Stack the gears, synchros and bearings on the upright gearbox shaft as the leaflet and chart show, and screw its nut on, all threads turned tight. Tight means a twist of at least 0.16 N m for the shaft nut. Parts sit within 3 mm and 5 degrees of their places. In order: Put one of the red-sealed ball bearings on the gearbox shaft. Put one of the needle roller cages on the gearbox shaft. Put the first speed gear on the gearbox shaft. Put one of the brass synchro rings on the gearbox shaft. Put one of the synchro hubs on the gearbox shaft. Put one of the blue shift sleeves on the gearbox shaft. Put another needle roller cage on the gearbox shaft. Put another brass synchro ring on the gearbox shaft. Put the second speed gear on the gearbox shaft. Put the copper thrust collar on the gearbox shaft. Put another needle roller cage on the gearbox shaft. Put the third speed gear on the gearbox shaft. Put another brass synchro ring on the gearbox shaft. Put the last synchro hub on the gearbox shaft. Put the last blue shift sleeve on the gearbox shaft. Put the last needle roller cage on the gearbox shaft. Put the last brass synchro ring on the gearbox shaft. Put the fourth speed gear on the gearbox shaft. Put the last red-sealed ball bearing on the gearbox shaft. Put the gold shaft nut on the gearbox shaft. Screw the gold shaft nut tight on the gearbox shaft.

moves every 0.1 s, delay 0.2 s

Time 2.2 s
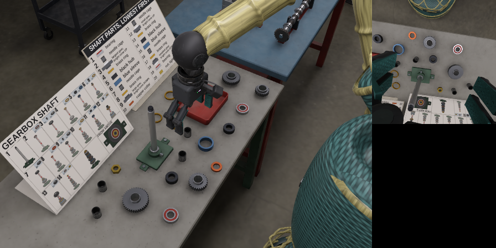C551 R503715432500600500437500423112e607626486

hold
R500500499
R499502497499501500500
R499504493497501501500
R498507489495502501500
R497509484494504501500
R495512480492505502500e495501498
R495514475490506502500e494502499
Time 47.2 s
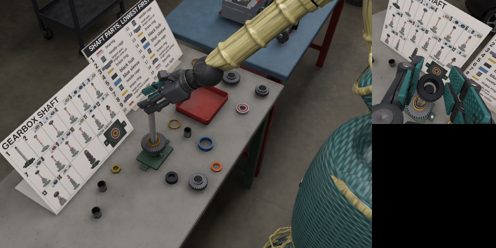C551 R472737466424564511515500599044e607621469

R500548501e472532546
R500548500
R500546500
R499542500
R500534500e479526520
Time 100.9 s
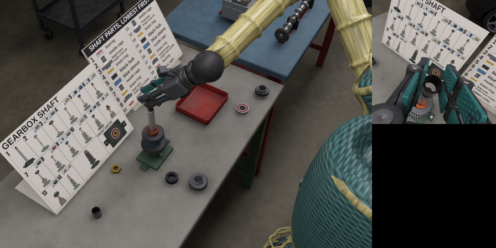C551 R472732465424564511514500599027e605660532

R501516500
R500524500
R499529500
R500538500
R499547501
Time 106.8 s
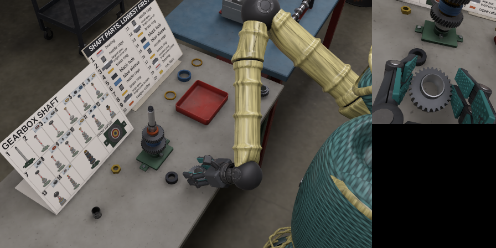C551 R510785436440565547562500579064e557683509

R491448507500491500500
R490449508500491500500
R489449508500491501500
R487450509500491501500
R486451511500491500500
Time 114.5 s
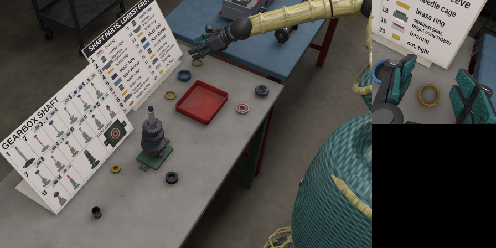C551 R511786585427564523531500595066e669715566

hold
hold
R500507499
R500515499
R499524499
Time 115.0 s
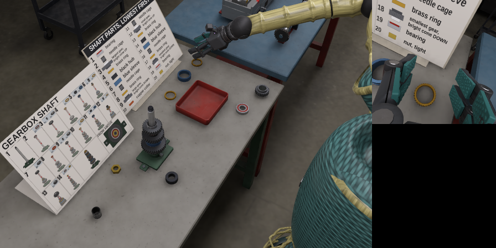C551 R512786587427564524531500595066e669715566

R499528499
R499523499
R500514499
hold
R500500499
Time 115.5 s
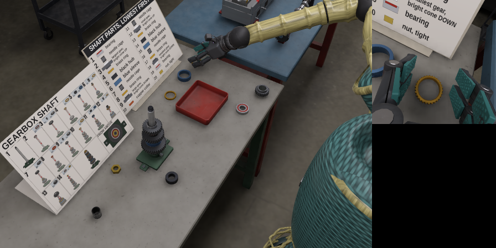C551 R511799587427564524531500595066e666720567

hold
hold
R499499499500500500466
hold
hold
R500500500
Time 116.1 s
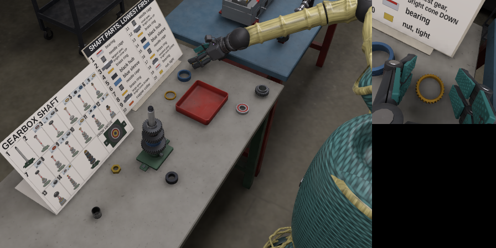C551 R511800587427564524531500595060e666721568

hold
hold
R500495499e502502500
R500487499
R498475494
R495463485
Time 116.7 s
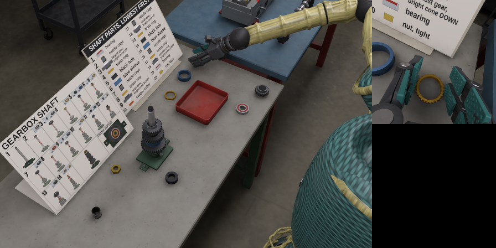C551 R511799587427564524531500595047e666721568

R492459473
R488464463500499499500
R485468457500498500500
R485470456500498500500
R486471456500498500500
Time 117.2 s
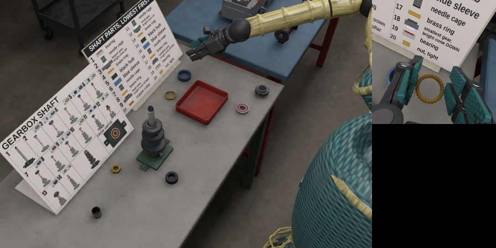C551 R508781576427564523531500595047e666713566

R485470455500498500500e485486498
R485470455500498500500
R485470456500497500500
R485470455500497500500
R485471454500498500500
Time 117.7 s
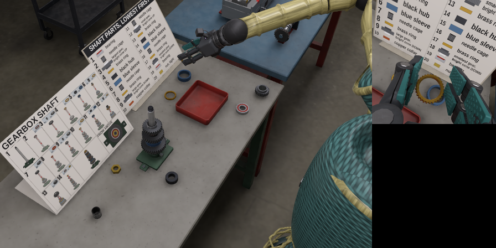C551 R500765552426564521528500596047e658704565

R485472454500498500500
R485473454500498500500
R485474454500498500500
R485476453500497500500e472481490
R484477452500497500500e470482489
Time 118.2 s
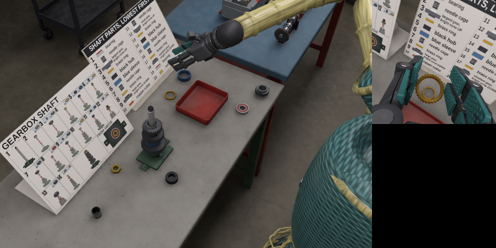C551 R492748526425564518524500597047e645692560

R484479451499498500500
R484481450499498500500
R483484449500498500500
R483487450500498500500
R483490449500497500500
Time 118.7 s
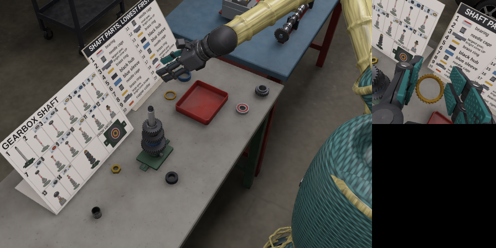C551 R484736499425564515520500598047e628680553

R484494450
R485498453500498501500e465492481
R488501462500498501500e472496485
R493503476e481498490
R496501487500499500500
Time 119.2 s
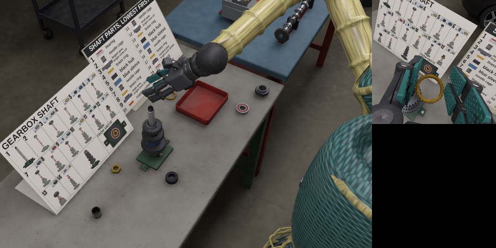C551 R475732472424564512516500599047e608671541

hold
R500500499
hold
hold
R500507500
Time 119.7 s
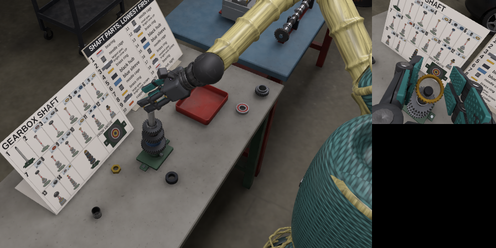C551 R472733465424564511515500599047e602670538

R500516500
R500529500
R500539500
R500539500
R500531500
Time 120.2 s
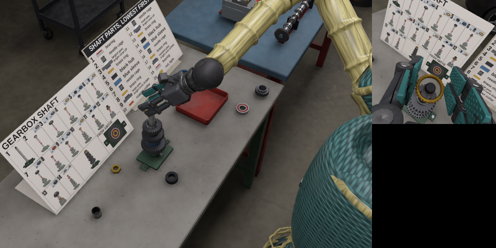C551 R473740465424564511514500599047e600673539

R500521499
R500514499
R500510500
R500508500
R500505500
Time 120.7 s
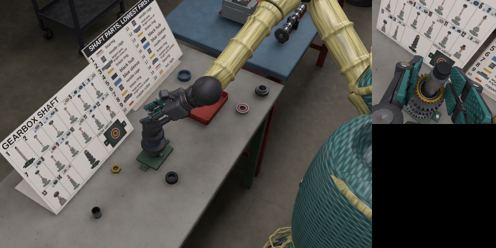C551 R472755465424564511514500599047e595681541

hold
hold
R500502500500500500519
hold
hold
hold
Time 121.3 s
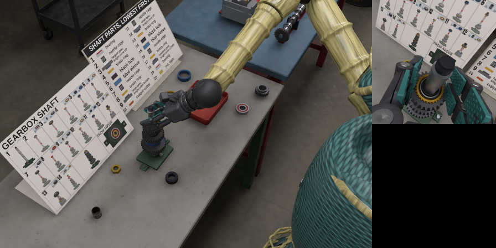C551 R473757465424564511515500599048e595682542

R503498499
R509495498
R517492496
R526490493
R526494491500502500500
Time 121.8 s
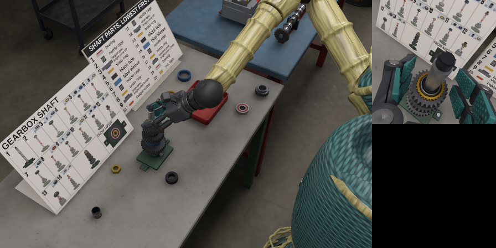C551 R474757465424564511515500599066e596682542

R519505488500504499500
R510516484500508499496
R505523482500513500500
R503525482500516500500
R502526482500517500500
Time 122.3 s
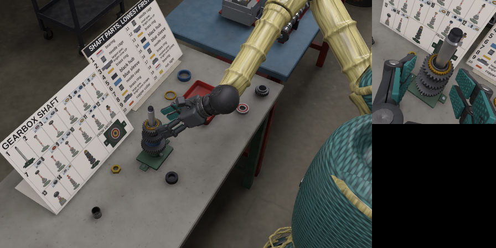C551 R485757459425564516521500598066e596679541

R503526481500517500500
R503526481501517499500
R503526482501517499500
R503527482500517500500
R502525483500517500500
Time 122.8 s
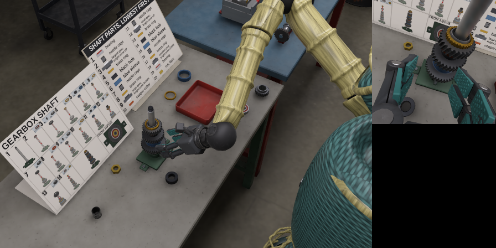C551 R487772449434564538550500587062e572683526

R502522484500515500500
R502517487500511500500
R502511492501507500500
R501506497501504500500
hold
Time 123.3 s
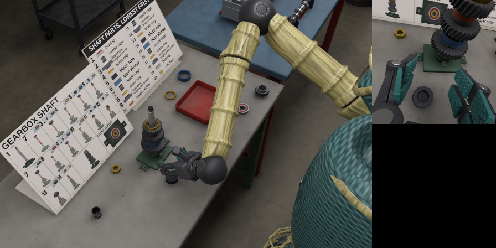C551 R489784441447564555572501569062e553691510

R500500500
hold
hold
R500507499
R499516499
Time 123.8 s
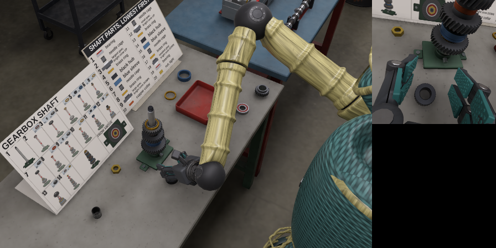C551 R489786440449564558575500566062e551692508

R499523499
R499526499
R500522499
R500513500499500500500
R501506500
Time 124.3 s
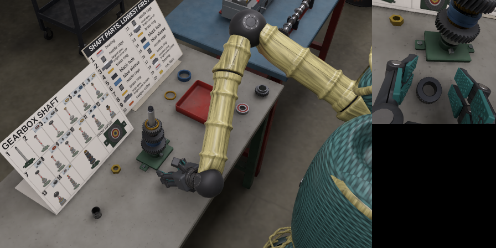C551 R488796439449564558575500566062e547698506

R501502500
hold
hold
R500499500500500500466
hold
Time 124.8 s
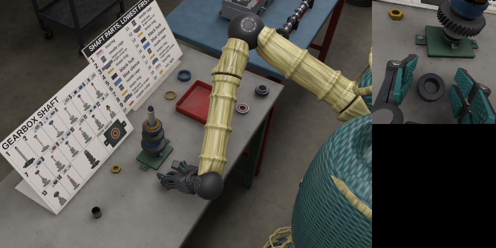C551 R489799439449564557575500566062e546701506

hold
hold
R500499500
R500492500
R500482500
R500467501
